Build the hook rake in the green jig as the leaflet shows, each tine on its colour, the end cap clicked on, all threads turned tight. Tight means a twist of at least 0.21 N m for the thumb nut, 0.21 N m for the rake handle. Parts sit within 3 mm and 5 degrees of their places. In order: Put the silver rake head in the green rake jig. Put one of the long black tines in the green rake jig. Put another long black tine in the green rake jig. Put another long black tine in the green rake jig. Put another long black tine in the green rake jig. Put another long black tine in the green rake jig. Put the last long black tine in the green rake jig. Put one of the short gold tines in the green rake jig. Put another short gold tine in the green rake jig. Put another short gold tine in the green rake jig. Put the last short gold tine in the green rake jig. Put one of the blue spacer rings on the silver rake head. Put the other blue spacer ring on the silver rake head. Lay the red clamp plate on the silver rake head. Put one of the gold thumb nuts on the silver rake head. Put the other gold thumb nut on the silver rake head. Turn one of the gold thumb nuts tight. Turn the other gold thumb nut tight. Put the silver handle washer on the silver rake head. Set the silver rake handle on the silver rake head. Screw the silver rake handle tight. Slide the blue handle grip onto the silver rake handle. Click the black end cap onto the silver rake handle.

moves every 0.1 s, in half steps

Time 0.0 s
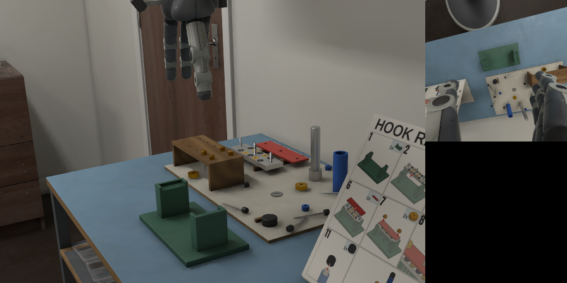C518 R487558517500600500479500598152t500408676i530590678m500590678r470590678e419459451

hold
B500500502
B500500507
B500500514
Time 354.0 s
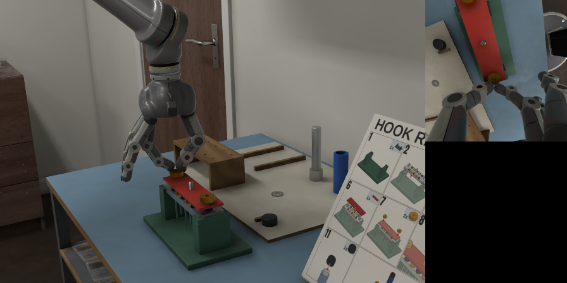C518 R472607539501600501401501488001t500482675i530595676m500506673r470594676e394494580

Rt500502499i500507496m500505502r500507497
R500500497500500500500i500510494r500511495
Ri500511494r500511494
Rt500503500i500508495m500500501r500508495
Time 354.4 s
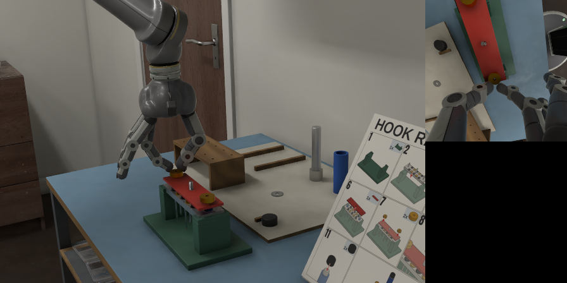C518 R472606539501600501401501488005t500483674i530605671m500511675r470605671e393494580

Rt500503500i500506497r500505497
Rr500504498
R497502497i500502499
hold
Ri500501499
R497500497t500498500i500504497m500505501r500504497
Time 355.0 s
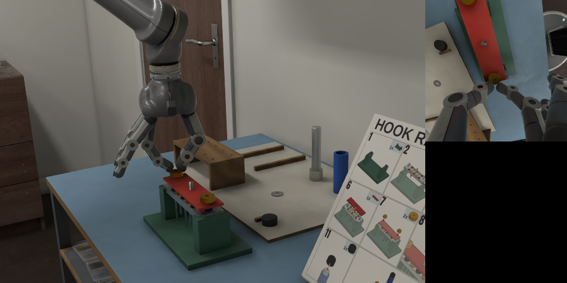C518 R472606539501600501401501488003t500483675i530610668m500510676r470610668e393494580

R497496497t500492501i500511492m500512502r500510492
R497492497t500487501i500513491m500517502r500514489
R498488499499500502500t500487501i500511492
R503486497t500492500i500506495
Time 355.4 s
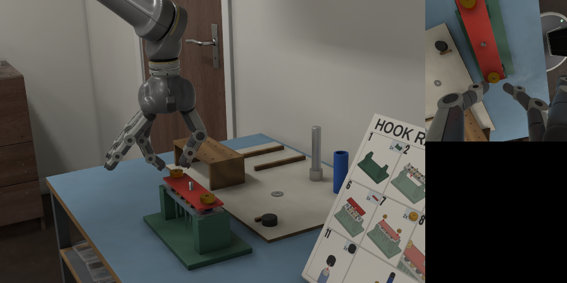C518 R472604538501600500401501488031t500472676i530624658m500526678r470623658e393493580

R504486495499496502500m500504500
R502490491499476502500
R502498491499452502500i500503497m500501500
R502502491500420500500
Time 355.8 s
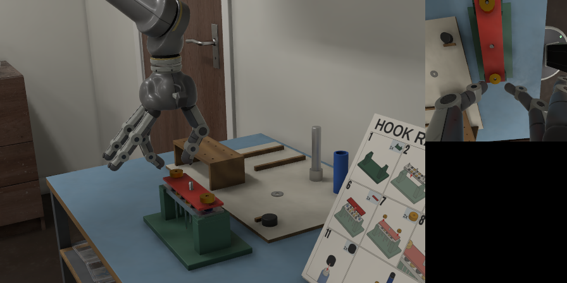C518 R472603537500600499408499462035t500470676i530622659m500528678r470624657e394489577

R502502494502396501500
R502500491500388500500
R504500493500386500500
R502500494500386500500
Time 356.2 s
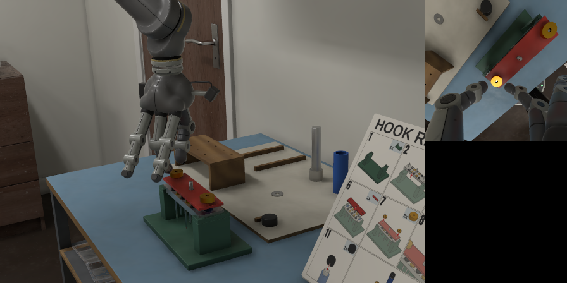C518 R473603535500600500459500409035t500470676i530622659m500528678r470624657e398476564

R504500493500386500500
R499500494500386500500
R500500500500386500500
R500500500500386500500
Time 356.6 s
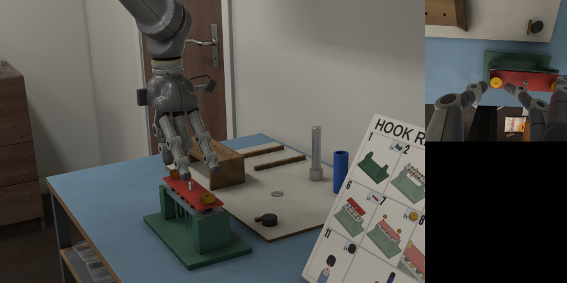C518 R473603534500600499555499417035t500470676i530622659m500528678r470624657e402467550

R500498500500386500500
R498498499500386500500e511480455
R500500500500386500500
R500500500500386500500
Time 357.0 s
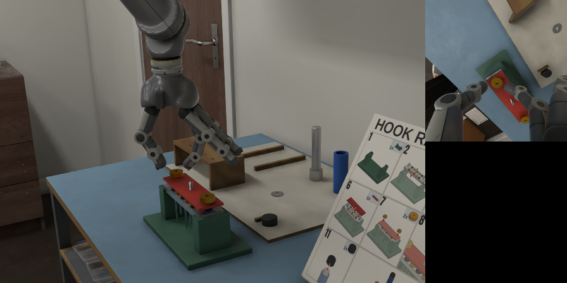C518 R473603535501600500600499490035t500470676i530622659m500528678r470624657e404463539

R501500498500388500500
R501504498500386500500
R500510500502390501500
R500514500500412500500
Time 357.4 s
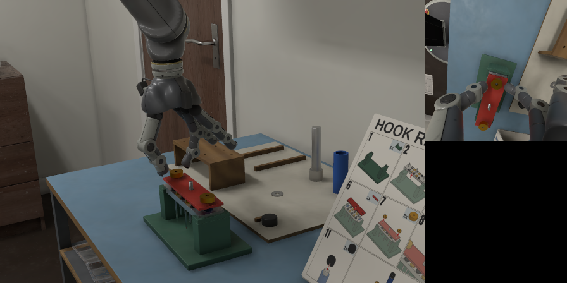C518 R473605534500600500573499568035t500470676i530622659m500528678r470624657e408461530

R500516500500440500500
R499514502500470500500
R500510500500492500500
R498506499
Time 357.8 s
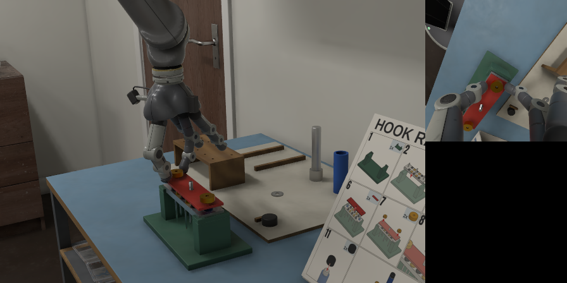C518 R473607534500600500557500582035t500470676i530622659m500528678r470624657e411461528

hold
R500500500
hold
Rt500504500i500502498m500496500
R502500501t500505500
R503500503499500502500m500496500
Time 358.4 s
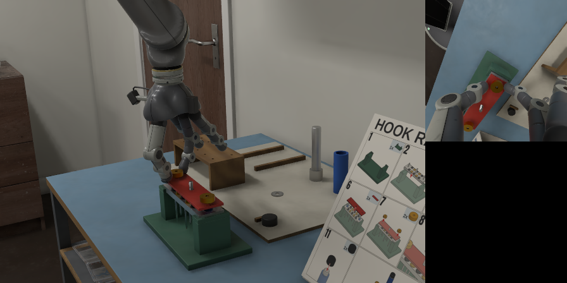C518 R473607534500600500558499582030t500472676i530622660m500526678r470624657e411462528

Rt500505500i500503497m500496500
Rt500500499m500496500
Rm500496500
R500500500500504500500t500506498i500503497m500493498r500499501
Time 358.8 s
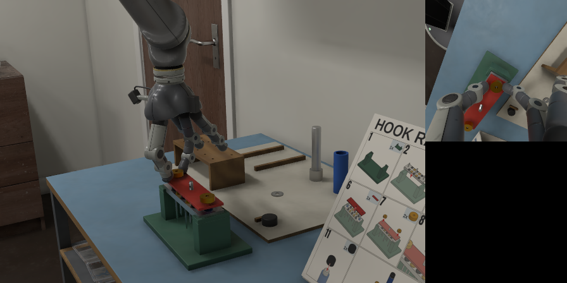C518 R474607535500600500558500582027t500472676i530621660m500523678r470624657e411462529

R500500500500526500500t500510498i500500499m500489496r500495504e496504515
R498500499500552500500t500510498i500499501m500489496r500493506
R498500499500578500500t500509498i500499501m500488496r500493506
R500500500500598500500t500509497i500499500m500486495r500492506
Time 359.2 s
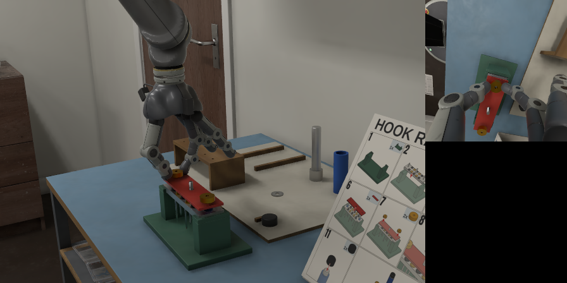C518 R474607535500600500584500555021t500477675i530618663m500521677r470619662e410463533

R500500500500606500500t500509497i500499501m500484494
R500500500500608500500t500510497i500498501m500483494
R498500499500608500500t500511496i500495504m500482493r500495503e486514545
R498500499500608500500t500512496i500497502m500481493r500495503
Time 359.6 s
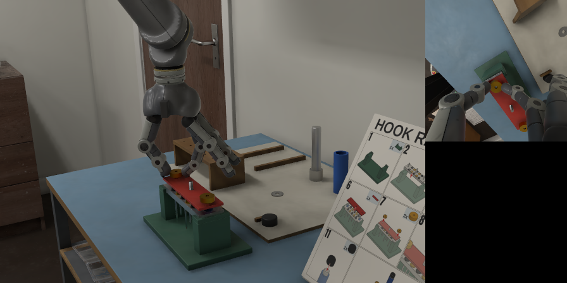C518 R474607535500600500597501475020t500477675i530614666m500521677r470612667e407465542

R498502499500606500500m500480492r500495503
R498500499500606500500t500513496i500503498m500478492r500496503
R498500499500606500500t500514495i500503498m500477491r500497502
R498500499498604499500m500476490r500497502e483530556
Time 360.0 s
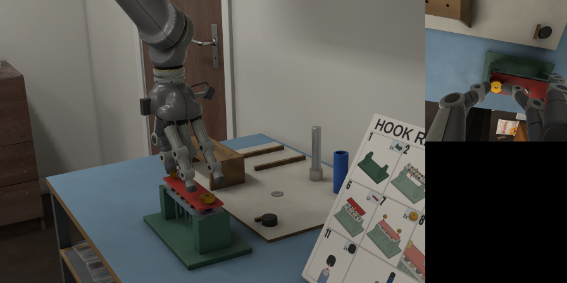C518 R474607535500600501547501412020t500477675i530612667m500521677r470607670e405470552

R499500502498586499500
R499500502500566500500t500516494i500499500m500475489r500497502
R498500499500558500500t500517493i500498501m500474488r500497502
R498502499500558500500m500473488r500496502
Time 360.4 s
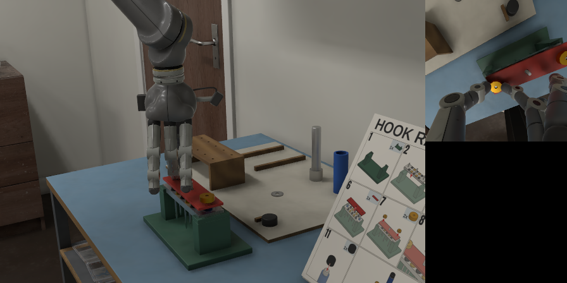C518 R474607535500600500491500400019t500477675i530612667m500520677r470604672e402475560

R498500499500558500500t500518493i500494503m500472487
R498500499499556502500t500519492i500493504m500471486r500497501
R500502500499558502500i500493504m500470486r500497501
R500500500500558500500t500520491i500492504m500469485
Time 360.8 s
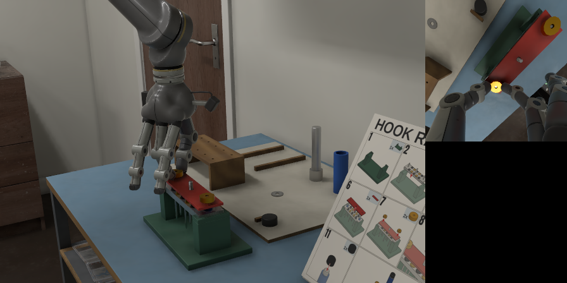C518 R474607535500600500448500415019t500478675i530605671m500520677r470600674e400480567

R498500499500558500500t500521491i500493504m500468484r500497501
R498500499500558500500t500519492i500493504m500470486r500497502
R500500500499558502500t500516494i500494503m500475489r500497502
R500500500499556502500t500515495i500495502m500476490r500497502
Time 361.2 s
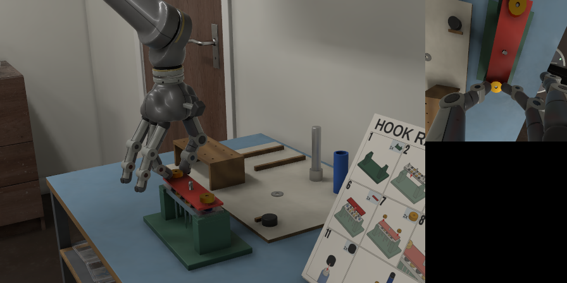C518 R474607535500600500416500446019t500478675i530597675m500520677r470597675e399486573

R498500499500552500500t500516494m500474489
R498500499500544500500t500518493m500471487
R500502500500524500500t500521491m500468484
Rt500522490m500466483
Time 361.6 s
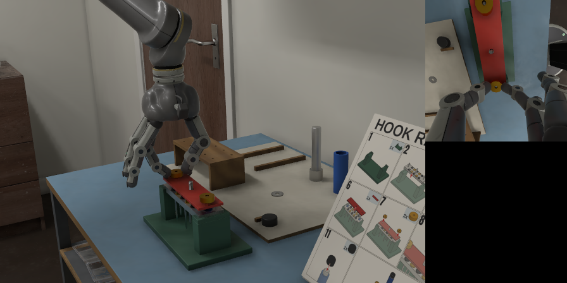C518 R474607535501600500404501474020t500477675i530594676m500520677r470594677e397491577

R498502499499502502500
Rt500522491
hold
R498502499500504500500
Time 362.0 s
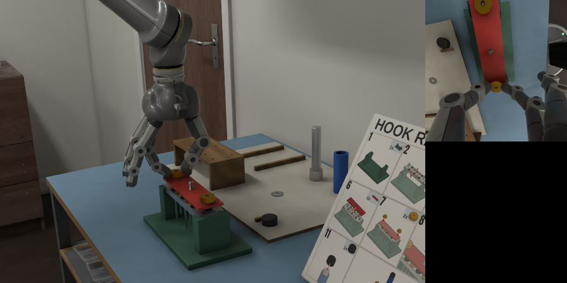C518 R474607535500600500403500474019t500478675i530594676m500520677r470594677e397491578

R498502499500526500500
R498502499500548500500
R498504499500558500500e497542526
R498504499502560501500
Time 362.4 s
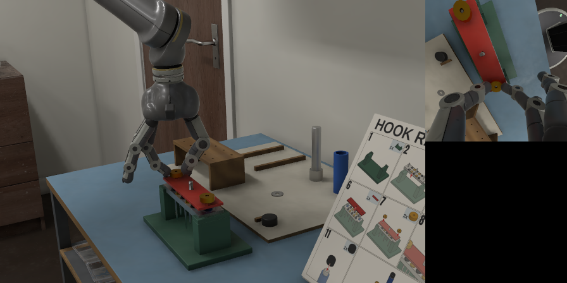C518 R474607535501600500400501504019t500478675i530594676m500520677r470594677e396497581

R500504500502554501500
R502508504500546503500t500519492m500471486
R505512504499538502500t500512495i500501499m500475488r500501499
R505512504500530500500
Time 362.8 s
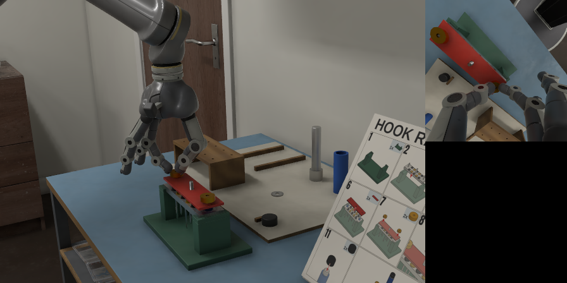C518 R473606534500600499408500539006t500486672i530594676m500515675r470594677e395502585

R505512504502516501500t500513495m500473487
R506512505502506501500
hold
hold
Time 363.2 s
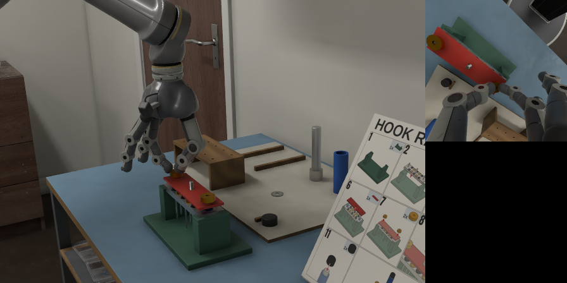C518 R473606534500600499411500546005t500486672i530595676m500515675r470595676e396504585

R502502501500500500500
hold
hold
hold
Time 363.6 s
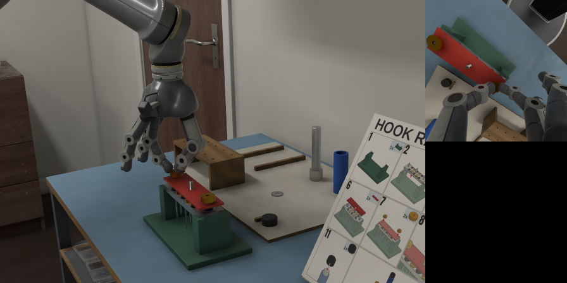C518 R473605534500600499411500546005t500486673i530595676m500514676r470595676e395504585

R500500500500500500500
hold
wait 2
Rt500513493i500499501m500474486r500499501
Rt500510495i500503499m500478489r500503499
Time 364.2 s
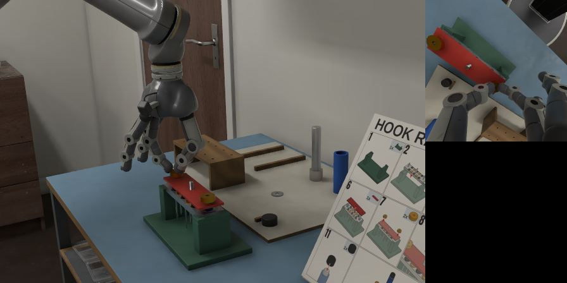C518 R473605534500600499411500546005t500486673i530595676m500514676r470595676e395504586

Rt500499499i500515492m500493496r500514493
Rt500488502i500521488m500509501r500521488
Rt500484503i500522486m500515502r500520487
Rt500482503i500518487m500517503r500515489
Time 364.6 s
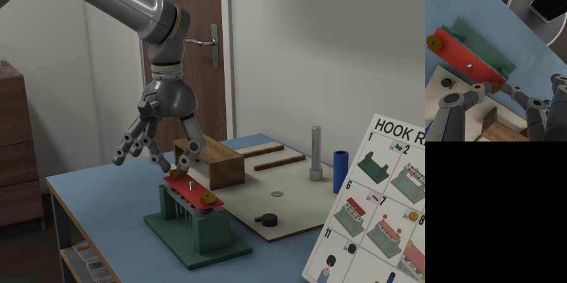C518 R473605534500600499411500546017t500479674i530614665m500519676r470614666e395503585

Rt500488502m500510502r500511491
Rt500496501m500503501
hold
R502504501
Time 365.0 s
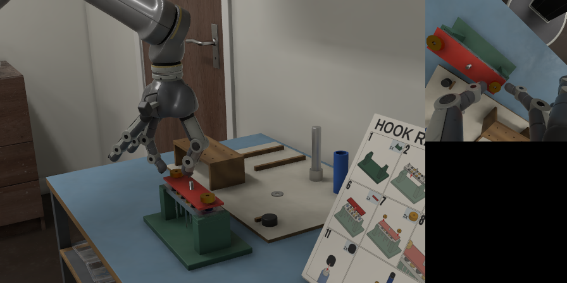C518 R473606534500600499411500546036t500469676i530624657m500528678r470624657e395503585

R505512504t500501500
R505510504501498498500
R502500501
R500494500500486500500
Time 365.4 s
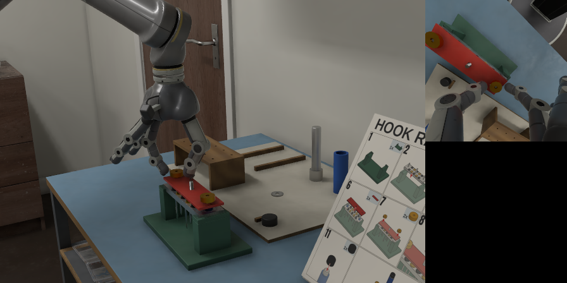C518 R473607535500600500410500544036t500469676i530624657m500528678r470624657e395504586

R500492500500464500500
R500496500500444500500
R498500499500434500500
R501502498500434500500
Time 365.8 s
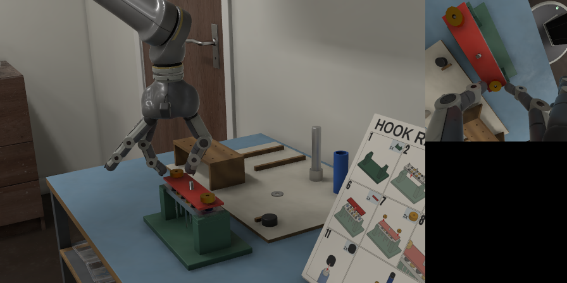C518 R473606535500600500400500502036t500469676i530624657m500528678r470624657e396497582

R501504498500442500500
R500506500500460500500
R500504500500484500500
R500504500
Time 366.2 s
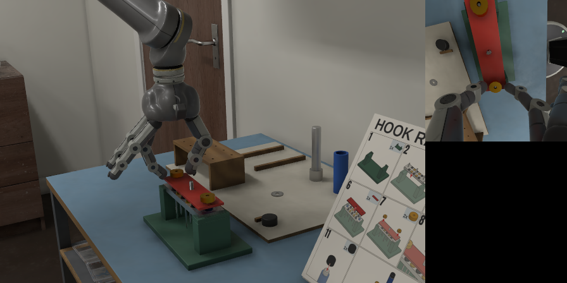C518 R474607535500600500403500477036t500469676i530624657m500528678r470624657e397492578

hold
hold
Rt500501500m500499500
Rt500505500m500495500
hold
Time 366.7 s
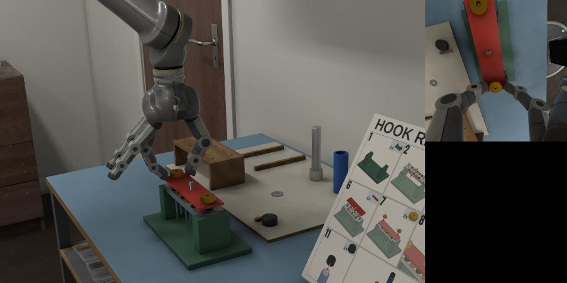C518 R474607535500600500403500478034t500470676i530624657m500527678r470624657e398492578

Rt500505500m500495500
Rt500505500m500500499
Rt500501500m500497499
Rt500511496i500496503m500482493r500497502
Rt500519492i500493506m500468487r500494505
Rt500526489i500493506m500459481r500493506
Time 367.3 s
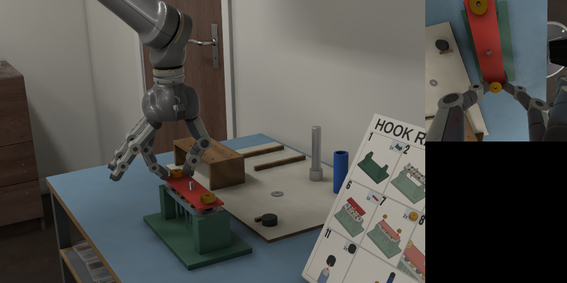C518 R474607535500600500403500478029t500474676i530620661m500526678r470621660e397492578

Ri500492506r500492506
Ri500492506r500492506
Ri500492506r500492506
Ri500492505r500492505
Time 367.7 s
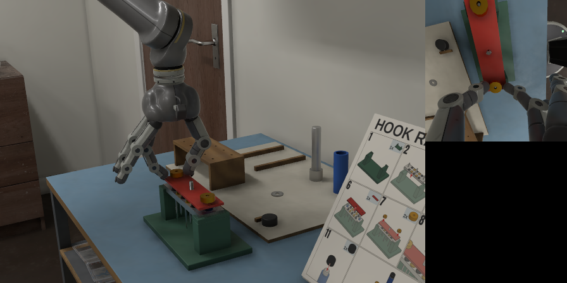C518 R474607535500600500403500477029t500474676i530611668m500526679r470612667e398492578

Ri500492505r500492505
Ri500492505r500492505
Ri500492505r500492505
Ri500493504r500492504
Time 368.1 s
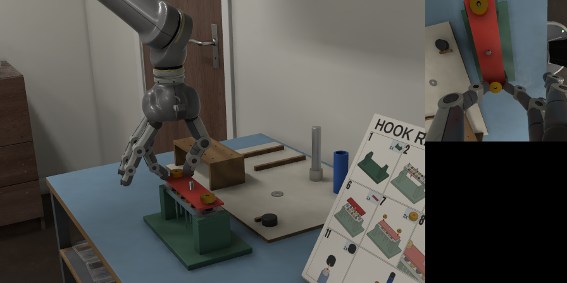C518 R474607535500600500403500477029t500474676i530602674m500526679r470602673e398492578

R500500500500512500500i500496502r500496502
R500500500500526500500i500498501r500497501
R500500500500536500500i500498501m500459480r500497501
R498500499500540500500
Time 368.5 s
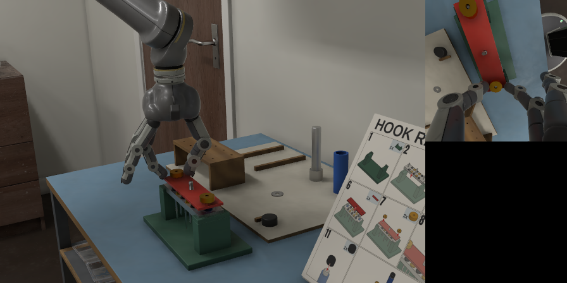C518 R474607535500600500400500494032t500472677i530598675m500528680r470597676e397495580

R498500499498544499500
R499500494498544499500
R499500492500534500500
hold
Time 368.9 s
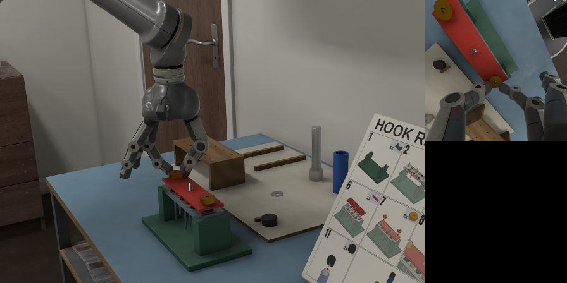C518 R473607536500600501402500518011t500480674i530598676m500515675r470595676e396499583

Rt500522490i500499500m500469484r500499500
R499502492497502500500t500519492m500472486
Rt500513495m500475489r500501500
R501500498500500500500t500511496m500474487
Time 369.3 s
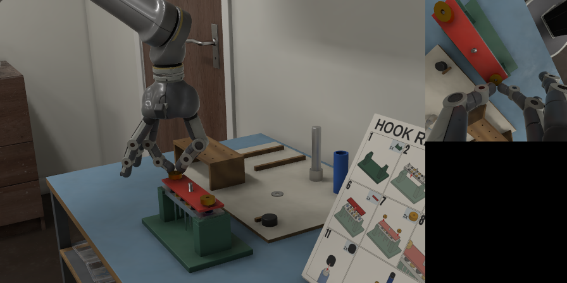C518 R474606536500600501402500519001t500488671i530596676m500512675r470596676e396499583

Rt500512495m500473486
hold
Rt500513494i500499500m500472484
hold
R500500500500500500500
Ri500499500r500498500
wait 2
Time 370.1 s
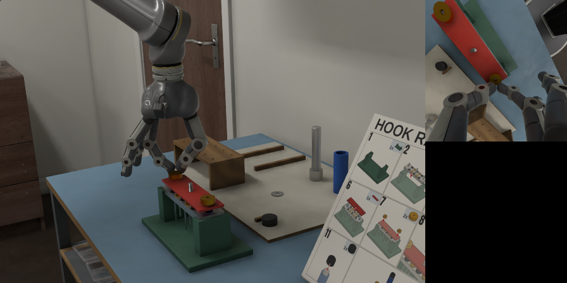C518 R473606536501600501402500520000t500488672i530594676m500512675r470594676e395499583

Rt500513494i500501500m500474485r500501500
Rt500504498i500510495m500486492r500511495
Rt500490502i500522488m500505500r500522488
Rt500482504i500522487m500516503r500519489
Rt500480504i500516489m500519503r500516489
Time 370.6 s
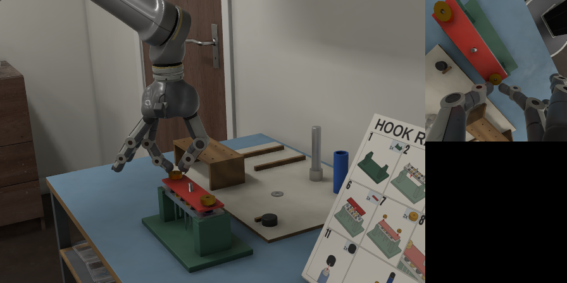C518 R473606536501600501402500519009t500483673i530613667m500515675r470612667e395499583

Rt500482504i500512490m500515503r500513490
Rt500493501m500506501
Rt500498500
Rt500501500
Rt500501500
Rt500501500
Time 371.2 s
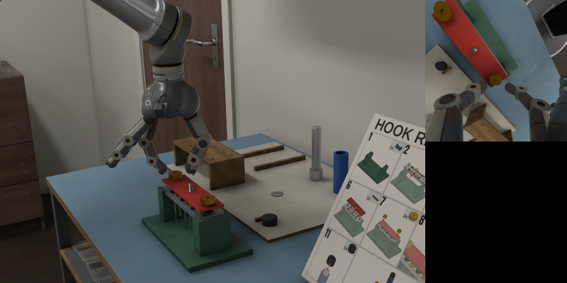C518 R474606536500600501402500519037t500469676i530624657m500529678r470625657e395499583

hold
hold
R501492493
R500484490497500500500
R499480492
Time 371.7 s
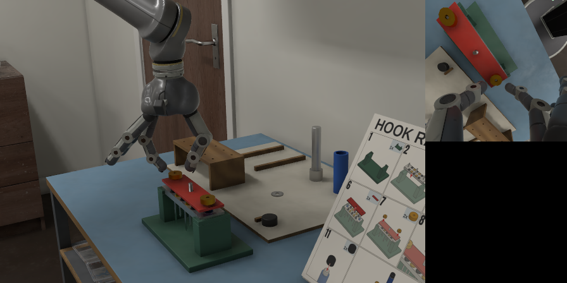C518 R474605535500600500402500519037t500469676i530624657m500529678r470625657e395498582

R500480497
R500488500
hold
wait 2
Rt500491504m500508503
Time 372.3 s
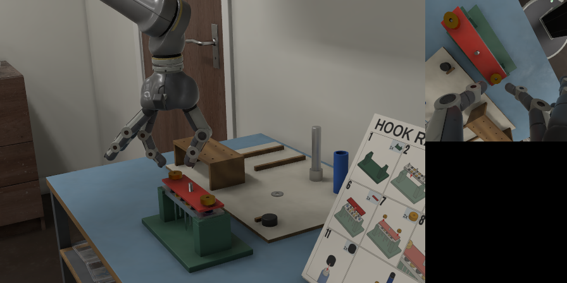C518 R474602535500600500402500519037t500469676i530624657m500529678r470625657e394496582

Rt500471506m500528505
Rt500451504m500546503
Rt500447497m500548498
Rt500464495m500537495
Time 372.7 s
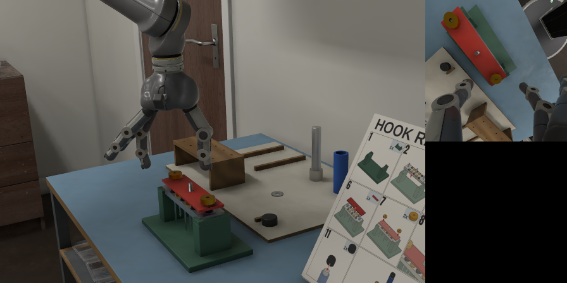C518 R474602535500600500402500519118t500429682i530624657m500570683r470625657e394496582

Rt500480494
Rt500489496
Rm500503499
R504500501t500501499m500497499
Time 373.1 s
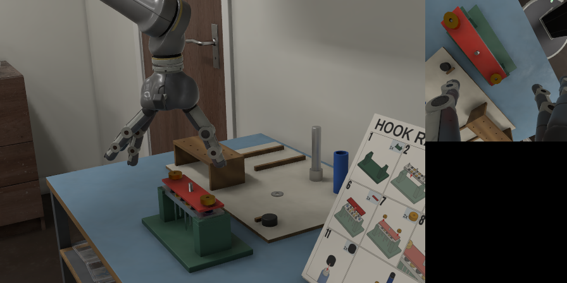C518 R474602535500600500402500519152t500408676i530624657m500590679r470625657e394496582

R526498509500496500500t500511500m500489500
R553500520500490500500
R577506532500488500500t500510499m500489499
R590512538500486500500t500508499m500490499
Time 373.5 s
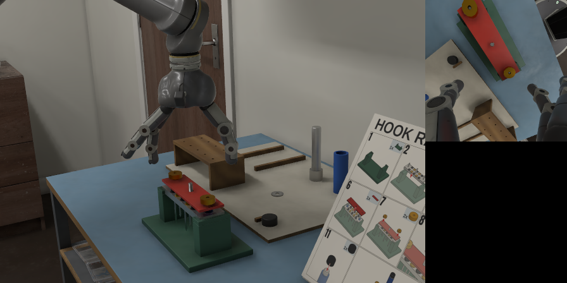C518 R484602539500600499401500514136t500419677i530624657m500578679r470625657e401499581

R595520542500484500500t500507499m500490499
R594528543501484498500t500506500m500488500
R594532543501484498500t500507500m500488500
R591536544501484498500t500507500m500487500
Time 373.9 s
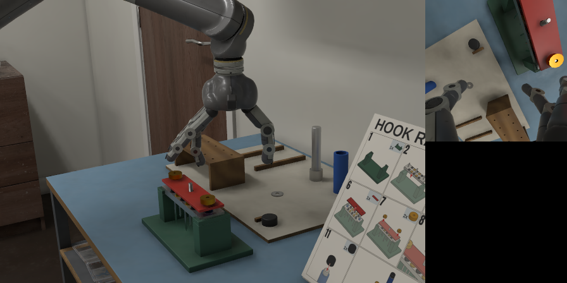C518 R505608549499600499400499501114t500427676i530624657m500564678r470625657e416509578

R589540542503484497500t500508500m500488500
R588546544503486497500t500508500m500488500
R584550543503486497500t500509500m500488497
R574554540503484497500t500509500m500488492
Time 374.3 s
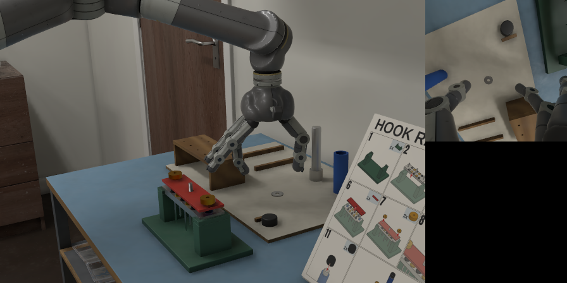C518 R524618558499600499401499490091t500435676i530624657m500549677r470625657e431522571

R548554529503484497500t500510500m500487486
R522548518503488497500t500510499m500488485
R492534504503490497500t500510500m500489490
R474520494503492497500t500509498m500497495
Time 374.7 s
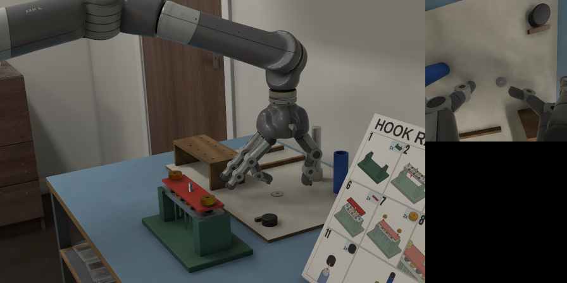C518 R530628562499600500402499480064t500446676i530624657m500533661r470625657e436531568

R477508494500494497500t500512491m500498499
Rt500512487m500498500
Rt500512484
Rt500511489m500498500
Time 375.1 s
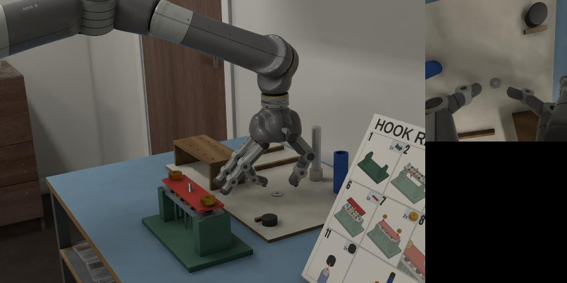C518 R527629561500600500403500477046t500461664i530624657m500530660r470625657e433529570

Rt500506499i500498502m500493497r500499501
Rt500496504i500501500m500500499r500500499
Rt500499499m500501500
Rt500500497r500501499
